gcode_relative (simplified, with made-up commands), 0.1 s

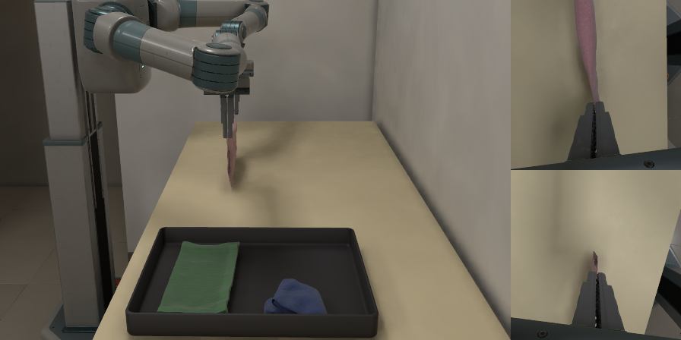R 391 -185 177, 0 0 -100, -100 -3 0, 3. L 394 107 175, -1 0 -100, -100 -3 1, 3. Base. Camera 518 -1888 653, -3 94 -33, 100 3 -1

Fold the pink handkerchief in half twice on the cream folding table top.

T1 G91 G1 X0.0 Y0.0 Z0.0 A0.0 B0.0 C0.0 S6.2
T2 G91 G1 X0.0 Y0.0 Z0.0 A0.0 B0.0 C0.0 S6.2
